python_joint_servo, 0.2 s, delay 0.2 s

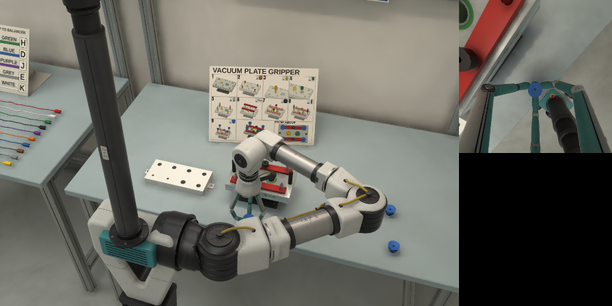R joints 91 57 -90 122 -93 89 57, 396 -173 38, 0 0 -100, -99 -15 0, 24, tips 0 -19 197, 15 9 198, -16 9 198. Torso joints 311. Base. Camera -538 -441 1246, 69 24 -68, 31 -95 -2
arm.servo_j([1.593, 0.988, -1.569, 2.137, -1.616, 1.560, 0.996])
arm.gripper.move(0.024)
arm.move_thumb(0.000, -0.019, 0.197)
arm.move_index(0.015, 0.009, 0.198)
arm.move_middle(-0.016, 0.009, 0.198)
torso.move(0.311)
base.move(0.000, 0.000, 0.000)

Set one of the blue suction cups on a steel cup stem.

arm.servo_j([1.731, 1.019, -1.510, 1.999, -1.474, 1.683, 0.833])
arm.gripper.move(0.009)
arm.move_thumb(0.000, 0.002, 0.190)
arm.move_index(-0.013, -0.008, 0.184)
arm.move_middle(0.012, -0.007, 0.185)
torso.move(0.312)
